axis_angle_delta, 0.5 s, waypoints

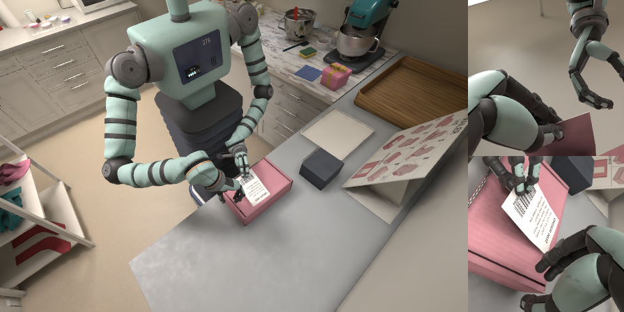R 443 -206 1031, 8 -23 -97, 41 90 -18, 27, tips 13 20 104, 18 58 105, 3 59 105. L 394 -102 1008, 81 -53 -24, -31 -4 -95, 0, tips 13 -34 104, 18 -42 105, 3 -44 105. Base. Camera 721 -366 1676, -50 35 -79, 65 76 -7

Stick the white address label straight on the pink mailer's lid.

right position: 0.0 0.0 0.0; gripper: 2.6; thumb: 0.0 0.0 0.0; index: 0.0 0.0 0.0; middle: 0.0 0.0 0.0
left position: 0.1 0.2 0.0; rotation: 0.22 0.94 0.25 0.1; thumb: 0.1 -1.1 -0.4; index: -0.1 0.8 -0.4; middle: 0.0 0.3 -0.1
base: 0.0 0.0 0.0
